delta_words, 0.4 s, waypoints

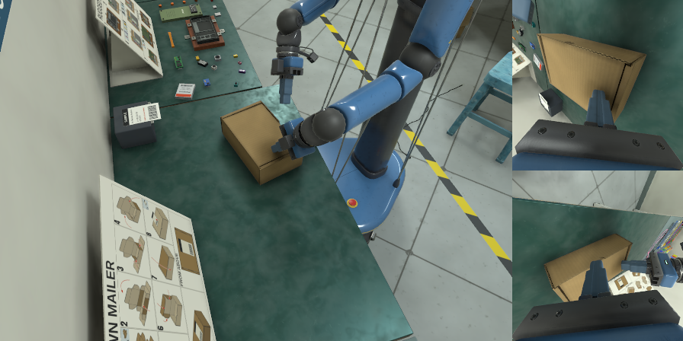R 75 754 843, -6 74 -67, 57 -53 -63, 0. L 48 778 674, -48 79 38, 35 57 -74, 0. Base. Camera 870, -1 80 61, 100 2 0

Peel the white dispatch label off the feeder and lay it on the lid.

R left 74 up 23 away 68 tipnear 10 cw 22 tipright 9 open 34 L left 9 up 32 tipaway 0 B500500500
